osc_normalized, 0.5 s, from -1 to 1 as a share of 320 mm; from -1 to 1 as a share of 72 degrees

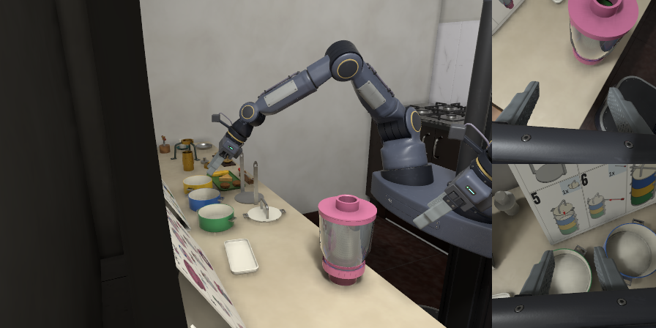R 682 -342 191, 61 -17 -78, -27 -96 0, 46. L 402 281 256, 32 -56 -76, -87 -50 0, 80. Base. Camera 937 769 572, -30 -90 -31, -94 33 -3

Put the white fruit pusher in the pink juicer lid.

[0.003, -0.002, -0.003, 0.000, 0.000, 0.000, 0.17, 0.003, -0.001, 0.000, 0.000, 0.001, 0.000, -0.45, 0.179, -0.076, 0.111]
